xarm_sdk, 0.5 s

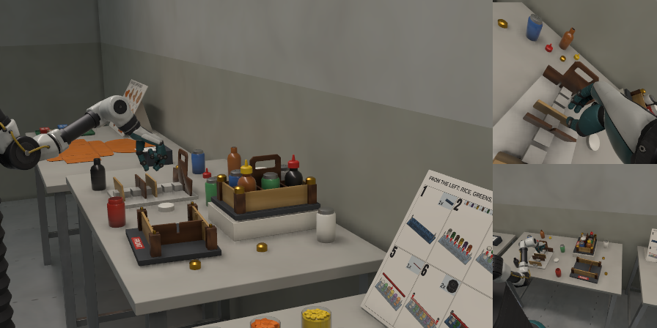R 542 -318 952, 0 0 -100, 92 -39 0, 14, tips 15 32 124, 24 61 125, 6 61 126, -10 40 66, -21 39 59. Base. Camera -710 -1990 1431, 69 69 -23, 70 -71 -2
arm.set_servo_cartesian([542.0, -318.2, 952.4, 179.9, 0.2, 67.2])
arm.set_gripper_position(127)
arm.move_thumb(15.1, 31.9, 124.0)
arm.move_index(23.7, 61.0, 125.4)
arm.move_middle(5.9, 61.4, 125.5)
arm.move_ring(-10.3, 40.3, 65.8)
arm.move_little(-21.2, 39.1, 59.5)
base.move(0.0, 0.0, 0.0)

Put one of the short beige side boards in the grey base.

arm.set_servo_cartesian([540.4, -319.6, 935.9, 179.9, 0.1, 67.0])
arm.set_gripper_position(131)
arm.move_thumb(15.1, 31.7, 124.0)
arm.move_index(23.7, 61.7, 125.6)
arm.move_middle(5.9, 61.4, 125.6)
arm.move_ring(-9.9, 40.3, 65.4)
arm.move_little(-20.7, 38.6, 59.3)
base.move(0.0, -0.1, 0.0)
